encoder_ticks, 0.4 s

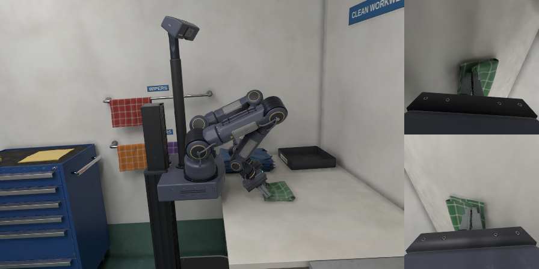R joints -2 67 11 139 -153 69 71, 373 -104 833, 62 3 -78, -78 11 -61, 3. L joints -9 69 16 133 -147 65 64, 383 36 833, 61 -11 -78, 79 0 62, 3. Torso joints 578. Base. Camera 119 -1312 1420, -3 97 -22, 100 2 -7
2027,2806,2172,3630,312,2830,2854,3,1948,2836,2227,3559,379,2790,2777,3,578,0,0,2048

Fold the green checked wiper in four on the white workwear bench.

2029,2792,2173,3627,317,2813,2846,18,1950,2823,2229,3555,386,2774,2768,18,578,0,0,2048
